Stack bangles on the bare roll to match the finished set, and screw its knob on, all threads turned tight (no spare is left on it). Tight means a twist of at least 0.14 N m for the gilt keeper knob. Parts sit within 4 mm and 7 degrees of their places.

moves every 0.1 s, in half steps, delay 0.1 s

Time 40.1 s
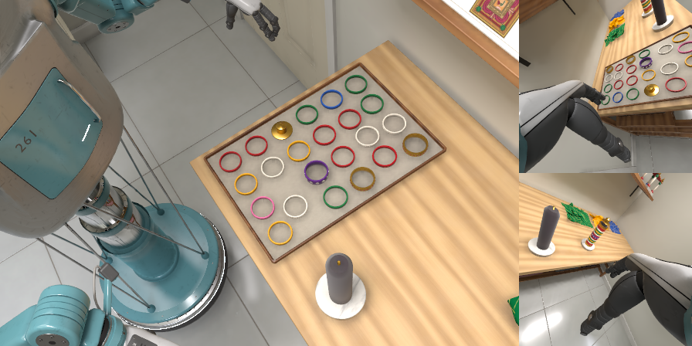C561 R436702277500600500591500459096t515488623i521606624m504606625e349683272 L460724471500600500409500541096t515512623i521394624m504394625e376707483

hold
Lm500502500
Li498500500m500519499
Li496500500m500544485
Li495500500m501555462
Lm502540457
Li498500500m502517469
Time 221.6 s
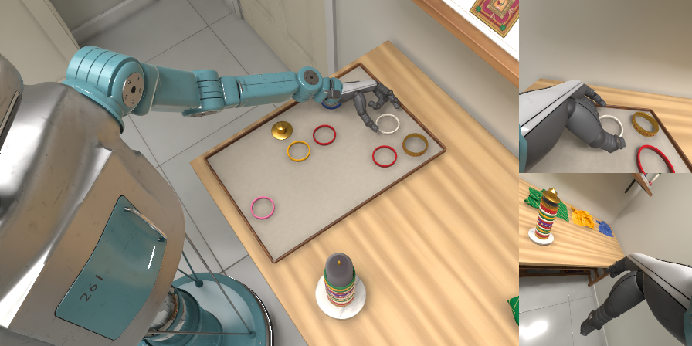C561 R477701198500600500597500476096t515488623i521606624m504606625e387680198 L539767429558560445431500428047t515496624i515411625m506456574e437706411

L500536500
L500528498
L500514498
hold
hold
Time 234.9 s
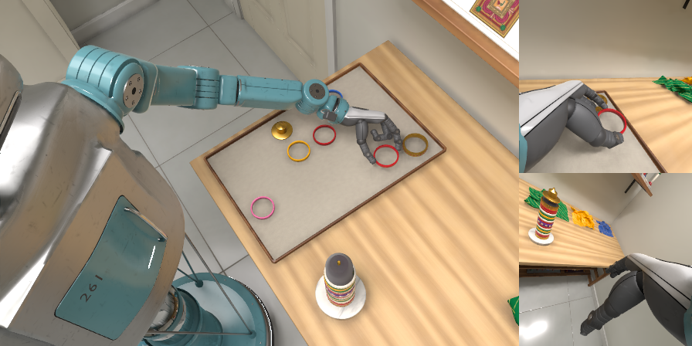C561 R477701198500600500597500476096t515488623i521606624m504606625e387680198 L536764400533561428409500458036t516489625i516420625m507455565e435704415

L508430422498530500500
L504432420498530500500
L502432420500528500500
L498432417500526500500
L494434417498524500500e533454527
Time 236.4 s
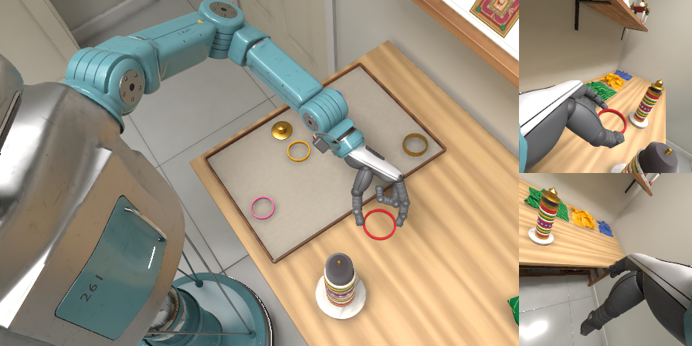C561 R477701198500600500597500476096t515488623i521606624m504606625e387680198 L522714337493560420400500509036t517489625i515420626m507455565e452680430

L432460435500496500500t499494499
L431476447500494500500
L438490460500494500500
L456506476
L475514487
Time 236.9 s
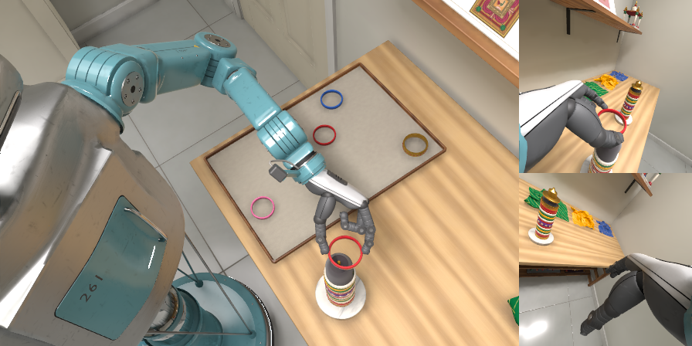C561 R477701198500600500597500476096t515488623i521606624m504606625e387680198 L506707322496560420400500504036t516489624i515420626m507455565e445693423

L490512495
L496506498
hold
hold
hold
L502510500
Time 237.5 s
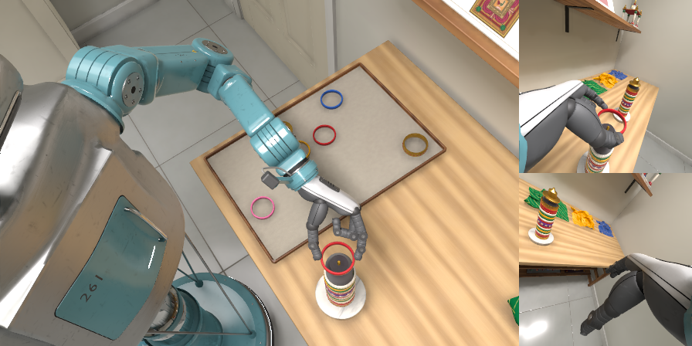C561 R477701198500600500597500476096t515488623i521606624m504606625e387680198 L503709321496560420400500505036t516489624i515420626m507455565e443696422

L504520500
L502530500
L502536500
L500542500
L500546500
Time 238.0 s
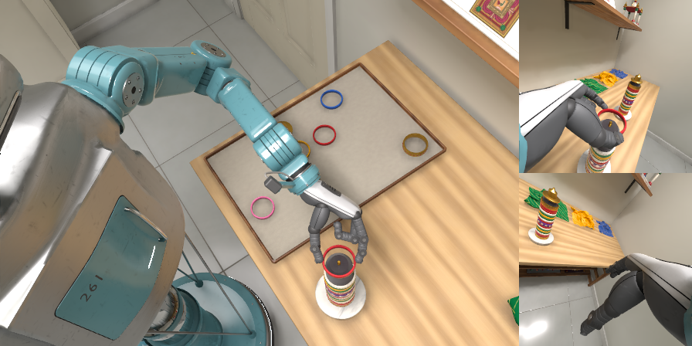C561 R477701198500600500597500476096t515488623i521606624m504606625e387680198 L504715321496560420400500505036t516489624i515420626m507455565e441697421

L500550500
L500552500
L500542500
L500526500
L500512500
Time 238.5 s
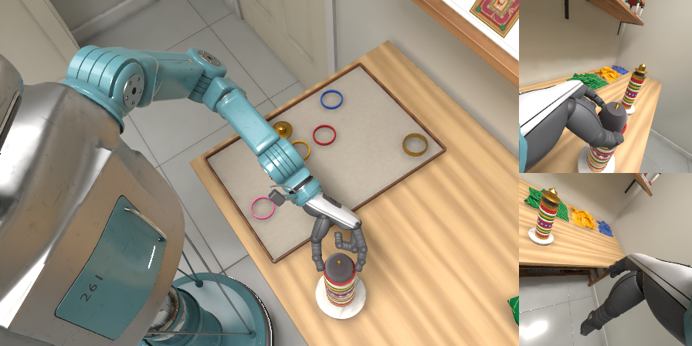C561 R477701198500600500597500476096t515488623i521606624m504606625e387680198 L504727321496560420400500505036t516489624i515420626m507455565e437700419

hold
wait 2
Lt500497500i500503500
Lt500501500i500501500
Li500499500
Lt500502500i500498500
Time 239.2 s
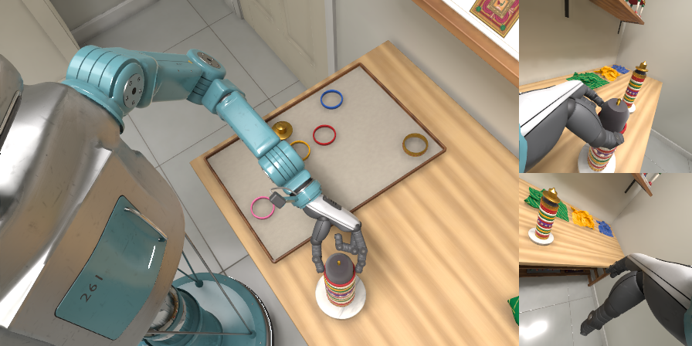C561 R477701198500600500597500476096t515488623i521606624m504606625e387680198 L504729321496560420400500505038t516491624i515420626m507455565e437701419

Lt500502500i500497500
Lt500503500i500497500
Lt500506500i500492500m500501504
Lt499504500m500501505
Lt499502500m500501507
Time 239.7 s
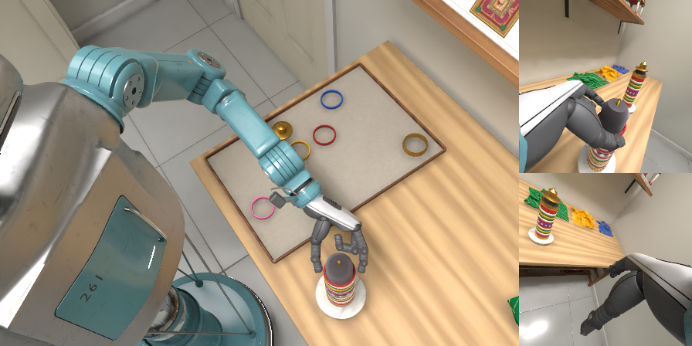C561 R477701198500600500597500476096t515488623i521606624m504606625e387680198 L504729321496560420400500505046t516495624i515413626m507456567e437701419

hold
L500494504m500500503
L501484510m500500502
L502468520
L503448532
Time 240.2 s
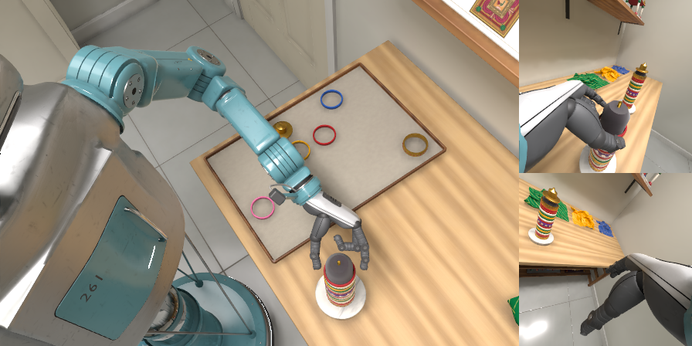C561 R477701198500600500597500476096t515488623i521606624m504606625e387680198 L504727323496560420400500505047t515496624i515410626m507457574e437700420

L508432545e517442552
L510420557500498500500e518422562
L515418568
L519420574500498500500
L524430581500496500500
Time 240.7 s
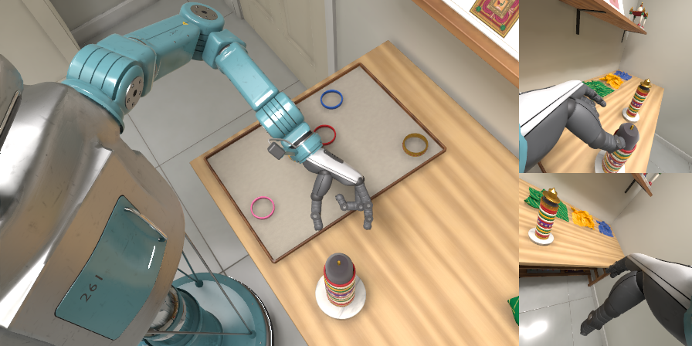C561 R477701198500600500597500476096t515488623i521606624m504606625e387680198 L507708337497560420400500503047t515496624i515410626m507457574e440683434

L528446585500494500500e476420544
L527470593500492500500e455456530
L526496603498490498500
L522520605500488498500e443498512
L516542602500488500500e441524502
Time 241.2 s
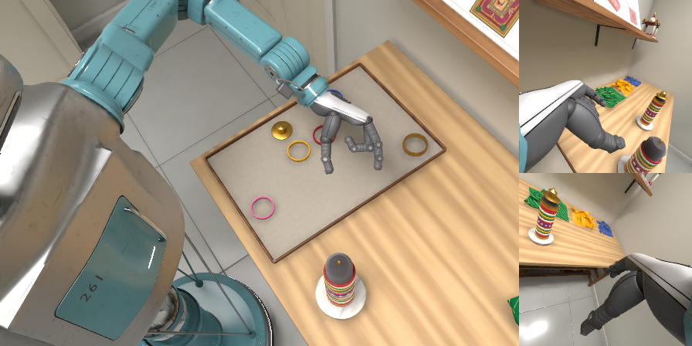C561 R477701198500600500597500476096t515488623i521606624m504606625e387680198 L513699361503560420400500497047t515496624i515410626m507457574e433664444

L509558595500490500500e439552490
L499570588500490500500e443556484
L494576582500492500500e450554479
L490578579500492500500
L487580575502492500500
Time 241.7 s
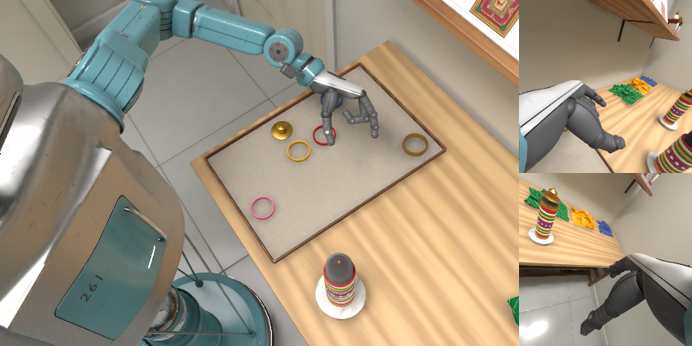C561 R477701198500600500597500476096t515488623i521606624m504606625e387680198 L514716385510560420401500488047t515496624i515410626m507457574e418675442

L483584575502492500500
L481584572502494500500
L477584570500494500500
L475584568502494500500
L473586568502494500500
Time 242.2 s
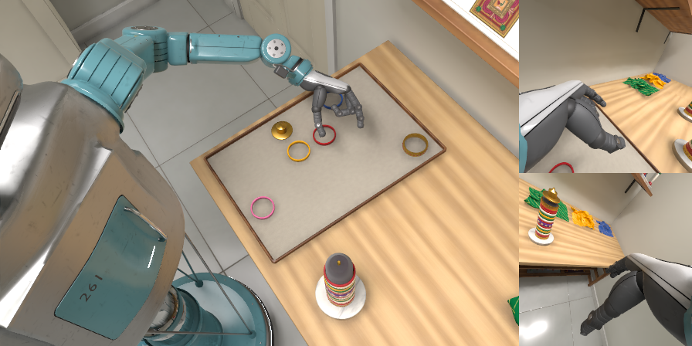C561 R477701198500600500597500476096t515488623i521606624m504606625e387680198 L509737404515560421402499481047t515496624i515410626m507457574e410690432

L473586568502494500500
L471586566502494500500
L472580560502494500500
L475572550500494500500
L480558536
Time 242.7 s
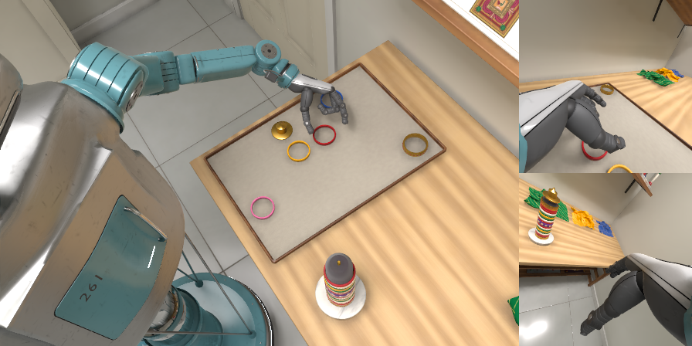C561 R477701198500600500597500476096t515488623i521606624m504606625e387680198 L502759421519560422403500476047t515496624i515410626m507457574e413700423

L486542523502496500500
L493526511
L496514504
L500504502
hold
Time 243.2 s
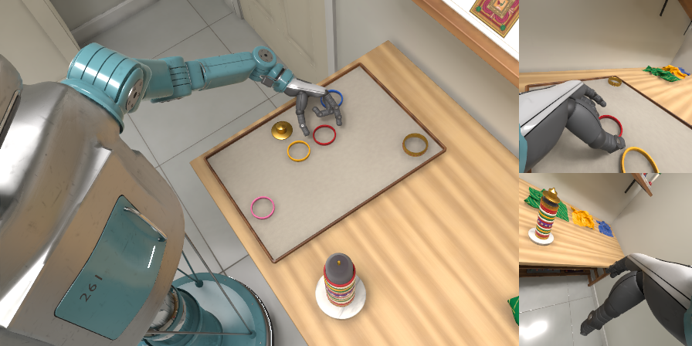C561 R477701198500600500597500476096t515488623i521606624m504606625e387680198 L499767425521560423403500474047t515496624i515410626m507457574e419702420

hold
L500516500
L502532500
L502536500
L502528500
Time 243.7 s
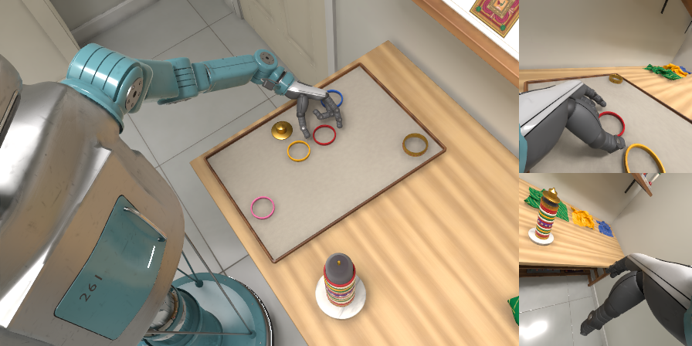C561 R477701198500600500597500476096t515488623i521606624m504606625e387680198 L500771425521560423403500474047t515496624i515410626m507457574e422703419

hold
L498506500
Li499500499
Lt498499500
hold
Lt498493500i499505500
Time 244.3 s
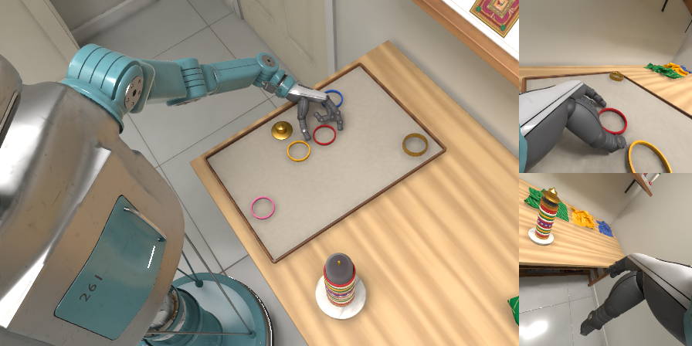C561 R477701198500600500597500476096t515488623i521606624m504606625e387680198 L500774425521560423403500474048t517496624i516410625m507457574e427703418

Lt498488500i499511500
Lt498487500i499514500
Lt499497500i500505500m500500499
Lt499496500i500506500m500500497
hold
L498504500t498495500i500506500m500500497
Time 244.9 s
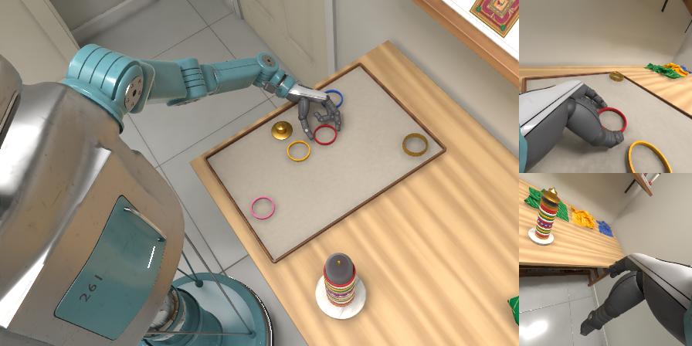C561 R477701198500600500597500476096t515488623i521606624m504606625e387680198 L500774425521560423403501474036t517488624i516417625m507457573e427703418

Li500507500m500500497
hold
Lm500500497
hold
L498502500t498494499m500500497
L498490498
L501474494
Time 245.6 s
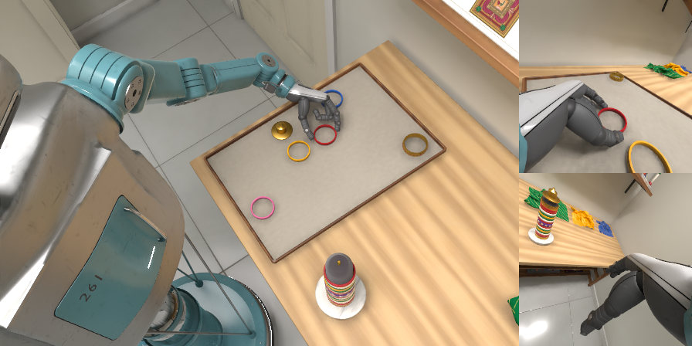C561 R477701198500600500597500476096t515488623i521606624m504606625e387680198 L500773425521560423403500474035t517487624i516418625m507456566e427703418

L504454482500504500500e444492519
L505440468500506500500
L507430446500508500500t502494500m500499500
L511422431498510500500
L512422421498512500500
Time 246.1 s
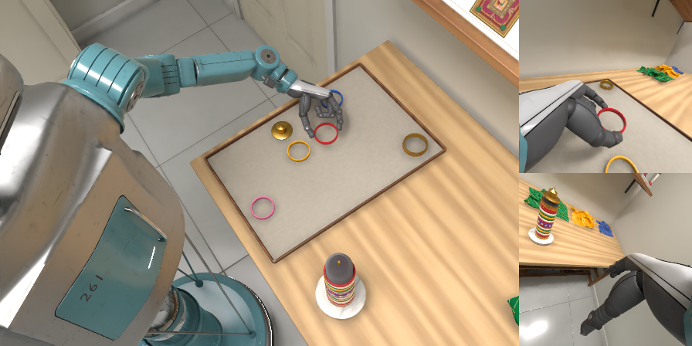C561 R477701198500600500597500476096t515488623i521606624m504606625e387680198 L501759417517561422402500478035t516487624i516419625m507456566e413701422

L510424415498512500500
L509430412498512498500e483468526
L509432410498510498500e495466530
L509434408500510500500e505466531
L507436408500510500500e515466532
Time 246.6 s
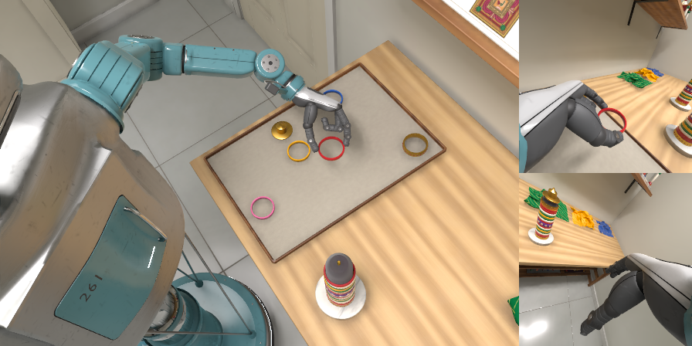C561 R477701198500600500597500476096t515488623i521606624m504606625e387680198 L504741394509560421401500488035t517487624i516419625m507456566e407693429

L507436408498510500500e527462535
L505438406498508500500
L503442404498508500500
L502444402498508500500e547480513
L500446401498506500500e535518487
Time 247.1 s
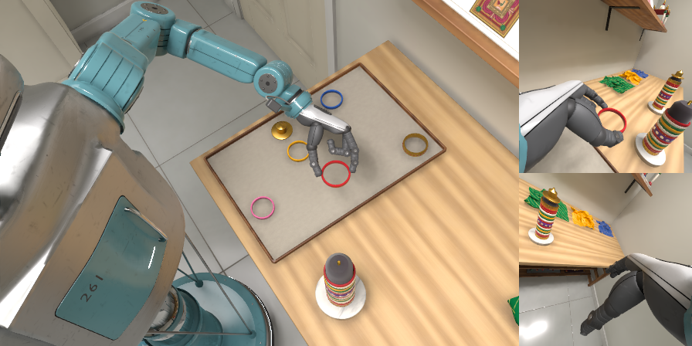C561 R477701198500600500597500476096t515488623i521606624m504606625e387680198 L505725369503560420400500497035t517487624i516419625m507456566e415682438

L500448401500504500500
L500452401
L500454400500502500500
L498460397
L494466397
